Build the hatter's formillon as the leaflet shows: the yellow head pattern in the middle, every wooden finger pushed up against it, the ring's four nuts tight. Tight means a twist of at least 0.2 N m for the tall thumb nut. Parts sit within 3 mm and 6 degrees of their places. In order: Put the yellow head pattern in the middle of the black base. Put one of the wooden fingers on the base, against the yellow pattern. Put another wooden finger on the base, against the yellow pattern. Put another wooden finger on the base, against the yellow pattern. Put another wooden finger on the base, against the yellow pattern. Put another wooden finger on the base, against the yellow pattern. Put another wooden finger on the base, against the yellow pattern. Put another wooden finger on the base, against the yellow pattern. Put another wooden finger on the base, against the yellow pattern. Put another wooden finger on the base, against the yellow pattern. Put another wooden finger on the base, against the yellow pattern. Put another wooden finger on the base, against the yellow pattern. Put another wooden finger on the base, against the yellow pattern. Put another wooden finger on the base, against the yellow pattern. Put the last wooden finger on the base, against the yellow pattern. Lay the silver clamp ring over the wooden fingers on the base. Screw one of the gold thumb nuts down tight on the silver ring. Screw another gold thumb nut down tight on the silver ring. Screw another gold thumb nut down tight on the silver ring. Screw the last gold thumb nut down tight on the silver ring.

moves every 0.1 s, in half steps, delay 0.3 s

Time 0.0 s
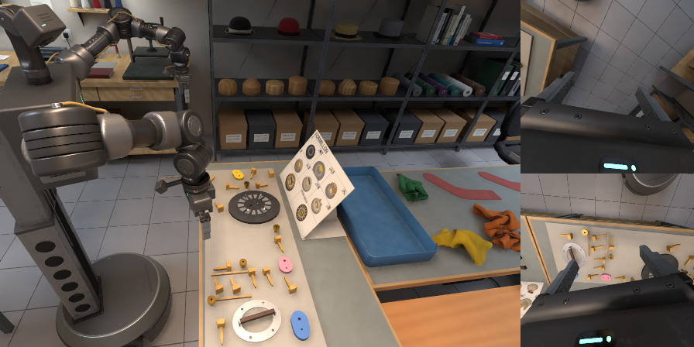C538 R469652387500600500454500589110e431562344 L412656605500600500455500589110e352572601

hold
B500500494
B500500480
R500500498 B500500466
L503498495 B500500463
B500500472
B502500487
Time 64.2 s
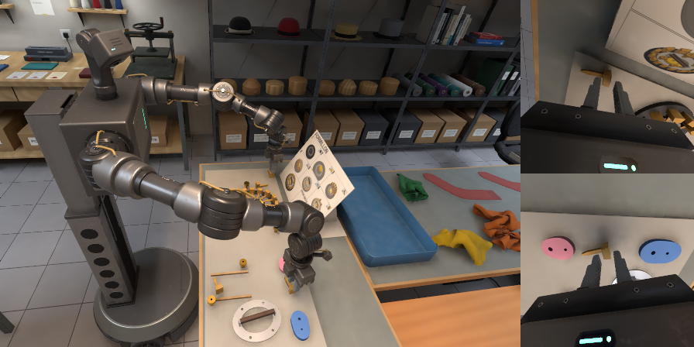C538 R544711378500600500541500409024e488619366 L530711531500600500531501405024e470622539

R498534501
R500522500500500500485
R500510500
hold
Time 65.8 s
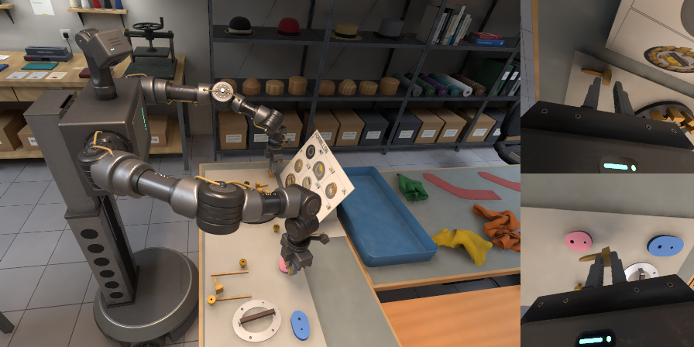C538 R540702391501600500544499410014e488613367 L530711531500600500531501405024e470622539

R471498619500492500500
R473500618500490500500
R472502616500490500500
R472500616501490502500
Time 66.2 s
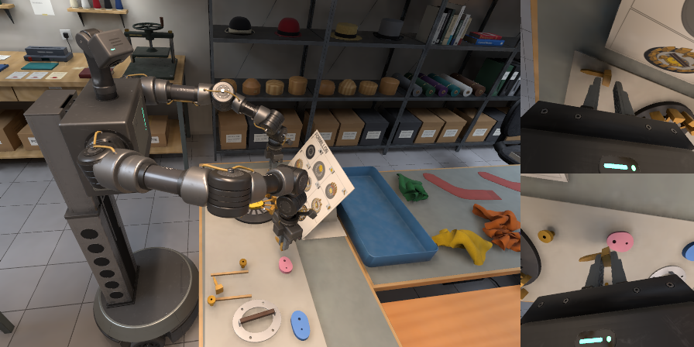C538 R534702416500600500550500413014e493611380 L530711531500600500531500405024e470622539

R475498608502492499500
R479500593502494499500
R484512562
R493526532500496500500
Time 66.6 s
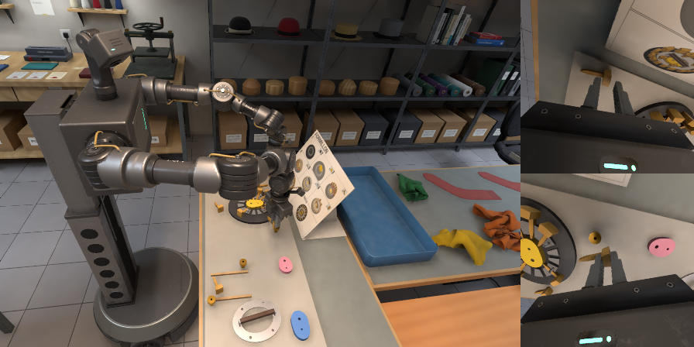C538 R528702444500600500557500418014e496612397 L530711531500600500531500405024e470622539

R499538512
R501540502
R499528498
hold
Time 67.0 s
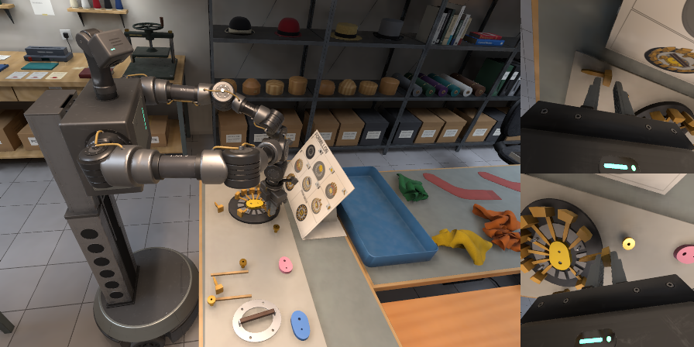C538 R526707453500600500559500419014e497615404 L530711531500600500531500405024e470622539

hold
hold
hold
R500510500
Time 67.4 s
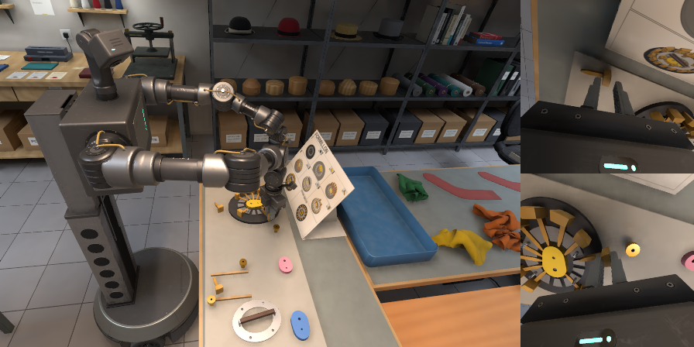C538 R526711453500600500559500419014e497618405 L530711531500600500531500405024e470622539

R498518501
R494518507e502502508
R491510513e501502511 L500502500
R484502523e501502513 L498518501
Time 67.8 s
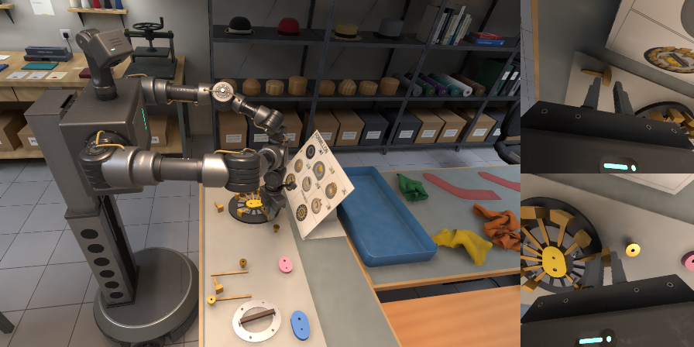C538 R526712453500600500559500419014e497619405 L530711531500600500531500405024e470622539

R477502530 L498532501
R481500526 L500532500
R488500517500500500510 L500522500499500498485
R494500507 L500512500
